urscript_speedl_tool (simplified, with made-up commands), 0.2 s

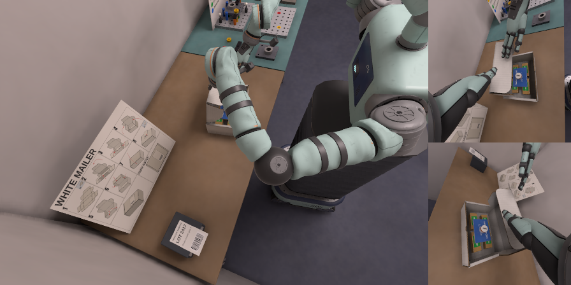R 42 684 656, 13 99 7, -88 15 -46, 25, tips 47 87 62, 22 120 82, 3 130 84. L -35 619 464, 19 94 -29, 51 -35 -79, 25, tips 47 -87 63, 22 -120 82, 4 -129 86. Base. Camera 896, -10 89 44, 99 12 0

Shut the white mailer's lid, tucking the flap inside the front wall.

right: speedl(in_tool([-0.002, 0.001, 0.001, 0.00, 0.00, 0.00]), a=5)
right: rq_move(181)
right: set_thumb([0.000, 0.000, 0.000])
right: set_index([0.000, 0.000, 0.000])
right: set_middle([0.003, -0.005, 0.007])
left: speedl(in_tool([-0.059, -0.171, -0.039, -0.52, 0.01, 0.00]), a=5)
left: rq_move(175)
left: set_thumb([0.000, 0.000, 0.000])
left: set_index([0.000, 0.000, 0.000])
left: set_middle([0.000, 0.000, 0.000])
set_base([0.000, 0.000, 0.00])
